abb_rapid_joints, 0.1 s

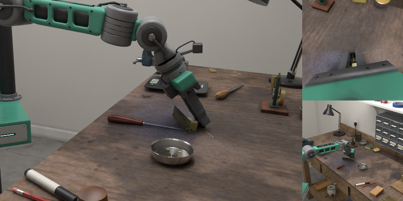R joints -41 30 35 37 -23 45 -19, 547 550 25, 20 53 -83, 97 -21 10, 20. Torso joints 421. Camera 1207 6 338, -82 48 -31, 49 87 6
MoveAbsJ [-40.6,29.6,34.8,37.4,-22.6,45.0,-18.5], vmax, fine, tool0;
g_MoveTo 20.3;
Set_torso [420.5];

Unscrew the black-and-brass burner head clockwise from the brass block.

MoveAbsJ [-35.8,43.6,22.7,31.5,-40.4,50.2,-0.7], vmax, fine, tool0;
